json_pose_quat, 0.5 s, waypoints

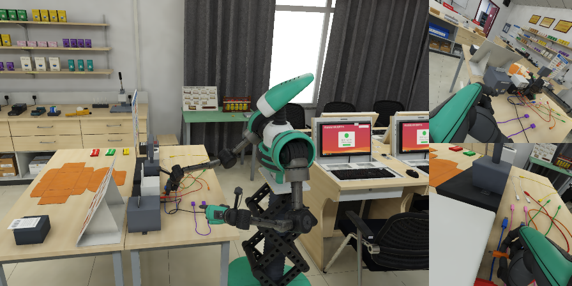R 596 -185 21, 33 4 -94, -14 -99 -9, 0, tips 12 41 106, 19 59 109, 7 46 63, -10 43 55, -22 42 51. L 397 288 217, -14 -90 -40, -99 15 1, 72, tips 15 12 123, 15 -106 124, 6 -44 74, -10 -40 67, -21 -39 60. Base. Camera 605 1412 934, -16 -92 -35, -99 16 3
{"right": {"position": [0.596, -0.185, 0.021], "rotation": [0.032, -0.982, 0.075, -0.168], "gripper": 0.000, "thumb": [0.012, 0.041, 0.106], "index": [0.019, 0.059, 0.109], "middle": [0.007, 0.046, 0.063], "ring": [-0.010, 0.043, 0.055], "little": [-0.022, 0.042, 0.051]}, "left": {"position": [0.397, 0.288, 0.217], "rotation": [0.416, 0.548, -0.634, 0.353], "gripper": 0.072, "thumb": [0.015, 0.012, 0.123], "index": [0.015, -0.106, 0.124], "middle": [0.006, -0.044, 0.074], "ring": [-0.010, -0.040, 0.067], "little": [-0.021, -0.039, 0.060]}, "base": [0.000, 0.000, 0.000]}

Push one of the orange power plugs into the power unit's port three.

{"right": {"position": [0.603, -0.185, 0.023], "gripper": 0.001, "thumb": [0.021, 0.065, 0.086], "index": [0.025, 0.028, 0.084], "middle": [0.007, 0.045, 0.063], "ring": [-0.011, 0.043, 0.056], "little": [-0.021, 0.042, 0.051]}, "left": {"position": [0.397, 0.287, 0.217], "index": [0.016, -0.106, 0.124], "ring": [-0.010, -0.040, 0.066], "little": [-0.021, -0.039, 0.059]}}
